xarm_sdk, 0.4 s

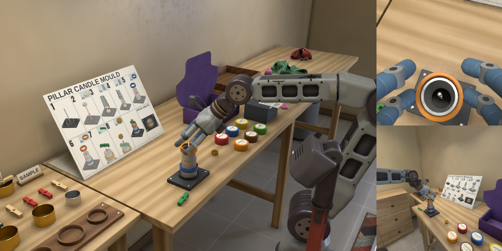R 663 131 134, 60 23 -77, 34 -94 -2, 47, tips 19 -32 147, 18 31 146, -18 33 146, -18 -33 147. Base. Camera 55 976 695, 52 -74 -43, -82 -58 0
arm.set_servo_cartesian([663.2, 130.5, 133.6, -178.3, -39.8, 18.6])
arm.set_gripper_position(319)
arm.move_thumb(18.7, -31.9, 146.6)
arm.move_index(18.4, 31.4, 146.3)
arm.move_middle(-18.4, 32.6, 146.4)
arm.move_ring(-18.4, -33.2, 146.6)
base.move(0.0, 0.0, 0.0)

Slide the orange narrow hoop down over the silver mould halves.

arm.set_servo_cartesian([663.4, 130.7, 132.4, -178.3, -39.8, 18.6])
arm.set_gripper_position(392)
arm.move_thumb(18.7, -36.9, 146.6)
arm.move_index(18.4, 37.4, 146.3)
arm.move_middle(-18.4, 32.3, 145.9)
arm.move_ring(-18.4, -31.6, 145.2)
base.move(0.0, 0.2, 0.0)
